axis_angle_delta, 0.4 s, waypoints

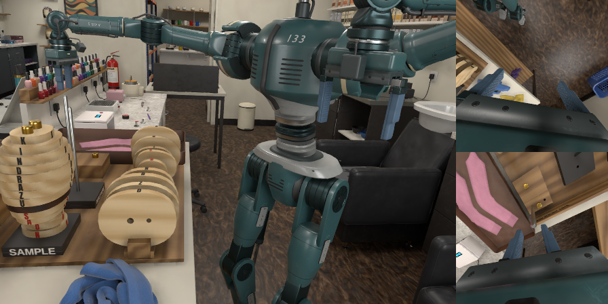R 478 -631 1119, 1 0 -100, 76 65 1, 38. L 292 335 1191, 0 0 -100, 0 100 0, 110. Base. Camera 825 606 1324, -64 -69 -34, -75 66 6

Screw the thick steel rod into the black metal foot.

right position: 0.2 0.2 -5.4; rotation: -0.14 -0.34 -0.93 0.1
left position: 0.0 0.0 0.0
base: 0.0 0.0 0.0
